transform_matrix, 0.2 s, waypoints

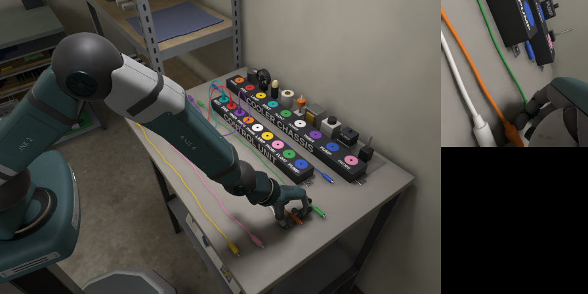R 646 -199 849, 12 -43 -90, 98 20 4, 10, tips 17 29 106, 17 65 108, 6 43 75. Base. Camera 349 -540 1537, 23 69 -69, 92 -38 -8
matrix: -0.160 0.980 0.121 0.646 0.883 0.196 -0.426 -0.199 -0.441 0.038 -0.897 0.849; gripper: 0.010; thumb: 0.017 0.029 0.106; index: 0.017 0.065 0.108; middle: 0.006 0.043 0.075
base: 0.000 0.000 0.000

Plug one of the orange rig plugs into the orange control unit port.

matrix: -0.161 0.980 0.119 0.646 0.883 0.197 -0.426 -0.198 -0.441 0.037 -0.897 0.847; thumb: 0.018 0.029 0.107
